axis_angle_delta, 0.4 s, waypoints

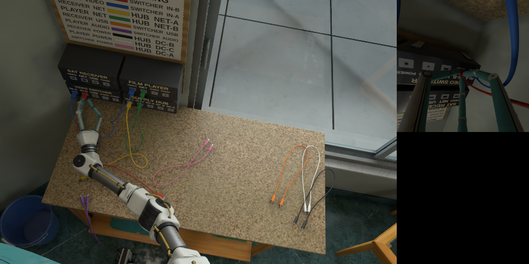R 715 335 172, 95 32 8, -33 92 20, 11, tips 0 -15 200, 3 5 198, -13 6 199. Base. Camera 25 -122 1419, 45 -3 -89, 11 -99 8

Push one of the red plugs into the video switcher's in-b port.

position: 0.0 0.0 0.1; rotation: -0.05 0.24 -0.97 0.4; gripper: 0.0; thumb: 0.0 0.0 0.0; index: 0.5 -0.2 0.2; middle: 1.6 -0.3 -0.2
base: 0.0 0.0 0.0
